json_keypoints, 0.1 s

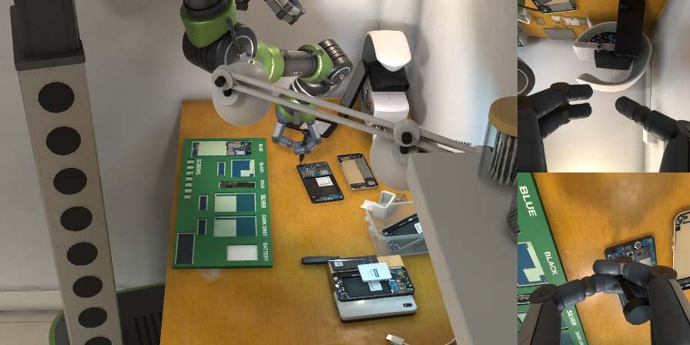R 380 -3 47, 3 -2 -100, 96 -27 3, 0, tips 0 4 125, 12 -2 128, -12 3 128. L 438 165 302, 71 -29 -64, 35 94 -4, 24, tips 0 21 130, 12 -20 130, -12 -20 130. Base. Camera -115 -1398 1054, 23 78 -58, 96 -28 0
{"right": {"points": [376.4, -0.9, 166.8, 369.9, 0.0, 46.5, 389.2, -5.5, 47.1], "thumb": [0.0, 4.2, 124.8], "index": [11.5, -1.9, 128.2], "middle": [-11.5, 2.8, 127.7]}, "left": {"points": [352.9, 200.2, 378.9, 446.0, 185.5, 301.5, 430.7, 144.8, 303.1], "thumb": [0.0, 20.9, 129.5], "index": [11.5, -19.8, 130.3], "middle": [-11.5, -19.7, 130.3]}, "base": [0.0, 0.0, 0.000]}

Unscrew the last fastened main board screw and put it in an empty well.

{"right": {"points": [377.6, -9.8, 166.3, 370.8, -14.2, 46.1, 389.4, -6.6, 46.5], "thumb": [0.0, 18.0, 112.1], "index": [11.5, -15.9, 118.4], "middle": [-11.5, -8.7, 120.2]}, "left": {"points": [352.9, 200.2, 378.9, 446.1, 185.6, 301.6, 430.7, 144.6, 303.2], "thumb": [0.0, 21.2, 129.6], "index": [11.5, -19.5, 130.5], "middle": [-11.5, -20.0, 130.5]}, "base": [-0.1, 0.0, 0.000]}
